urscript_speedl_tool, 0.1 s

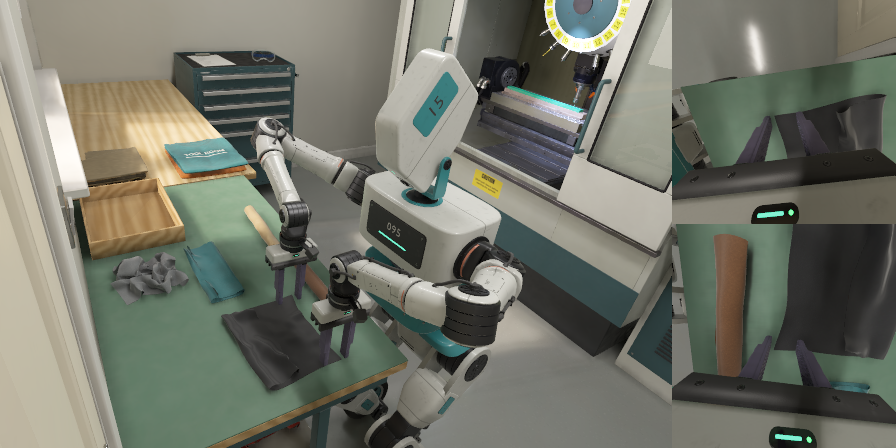R -61 824 976, -2 100 -2, -87 -3 -50, 46. L 66 824 773, -3 100 -1, -86 -3 -51, 46. Base. Camera 837, 4 51 86, 100 -8 0

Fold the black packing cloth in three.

speedl(in_tool([0.000, 0.000, 0.000, 0.00, 0.00, 0.00]), a=5) # right
rq_move(169) # right
speedl(in_tool([0.000, 0.000, 0.000, 0.00, 0.00, 0.00]), a=5) # left
rq_move(171) # left
set_base([0.000, 0.000, 0.00])
